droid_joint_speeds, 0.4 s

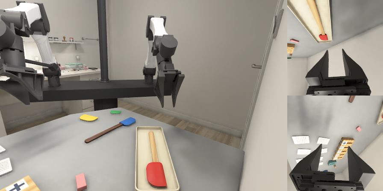R joints 3 31 78 44 85 45, 544 -228 175, 44 11 -89, 56 74 37, 72. L joints 10 31 90 13 92 1, 598 214 149, 72 -8 -69, 13 99 2, 38. Camera 1079 -9 346, -92 25 -30, 25 97 3

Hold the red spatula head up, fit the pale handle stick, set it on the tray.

[0.00, 0.00, 0.00, 0.00, 0.00, 0.00, 0.04, 0.00, 0.00, 0.00, 0.02, 0.00, 0.00, 0.49]
